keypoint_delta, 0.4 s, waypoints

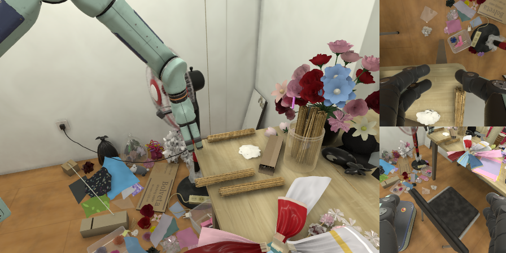R -363 315 -77, 44 66 61, 84 -7 -54, 152, tips 0 -92 177, 15 90 178, -15 90 178. L -32 544 718, 17 99 4, -20 0 98, 44, tips 0 34 177, 15 -32 178, -15 -32 178. Camera 1346, -4 56 83, 100 8 0

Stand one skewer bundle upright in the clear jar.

R500500500 L528500518495501492491501506t500495499i500504499m500504499
